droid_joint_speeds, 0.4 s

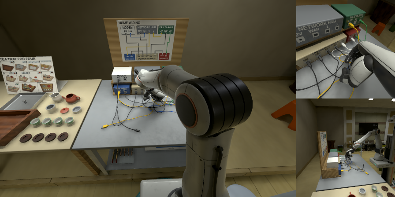R joints -18 14 107 -50 51 96, 669 119 71, 21 28 -94, 49 -86 -15, 9, tips 24 45 155, 25 89 156, 9 62 105, -14 58 92, -31 57 83. Torso joints 378. Base. Head -2 42. Camera 25 154 651, 74 -3 -67, -3 -100 0

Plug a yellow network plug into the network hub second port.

[0.36, -0.23, 0.22, 0.89, -0.46, -1.37, 0.93, 0.000, 0.000, 0.000, 0.000, 0.000, 0.000, 0.000, 0.000, 0.000, 0.000, -0.003, 0.003, 0.000, -0.003, 0.003, 0.000, 0.000, 0.000, 0.000, 0.00, 0.00]
